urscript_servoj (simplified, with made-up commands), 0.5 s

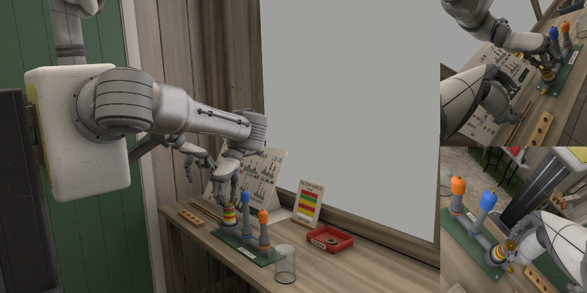R joints 75 1 -74 61 104 -103 -120, 519 116 129, 0 0 -100, -96 -26 0, 25, tips 15 29 135, 25 71 136, 7 71 136, -11 43 71. L joints 4 37 -12 137 38 -83 11, 498 266 182, 4 -3 -100, -87 50 -5, 59, tips 12 -13 134, 26 -88 135, 7 -88 136, -11 -44 71. Torso joints 797. Base. Camera -111 -901 585, 50 84 -21, 85 -53 -7
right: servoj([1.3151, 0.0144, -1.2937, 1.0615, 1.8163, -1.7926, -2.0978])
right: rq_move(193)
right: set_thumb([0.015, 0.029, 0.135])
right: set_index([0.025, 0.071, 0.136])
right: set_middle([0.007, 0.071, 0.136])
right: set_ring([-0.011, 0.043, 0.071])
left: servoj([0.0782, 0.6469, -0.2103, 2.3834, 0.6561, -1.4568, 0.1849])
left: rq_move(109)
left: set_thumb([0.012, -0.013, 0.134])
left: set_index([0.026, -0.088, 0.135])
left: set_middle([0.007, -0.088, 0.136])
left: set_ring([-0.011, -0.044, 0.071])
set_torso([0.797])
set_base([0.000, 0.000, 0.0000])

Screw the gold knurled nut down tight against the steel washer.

right: servoj([1.1808, 0.2868, -1.2317, 1.4382, 1.7828, -1.2774, -1.2060])
right: rq_move(240)
right: set_thumb([0.018, 0.061, 0.123])
right: set_index([0.023, 0.056, 0.131])
right: set_middle([0.006, 0.056, 0.130])
right: set_ring([-0.011, 0.043, 0.067])
left: servoj([0.0766, 0.6480, -0.2079, 2.3855, 0.6580, -1.4567, 0.1848])
left: set_thumb([0.013, -0.013, 0.134])
left: set_index([0.026, -0.089, 0.135])
left: set_middle([0.007, -0.089, 0.136])
left: set_ring([-0.011, -0.043, 0.071])
set_base([0.000, 0.000, -0.0004])
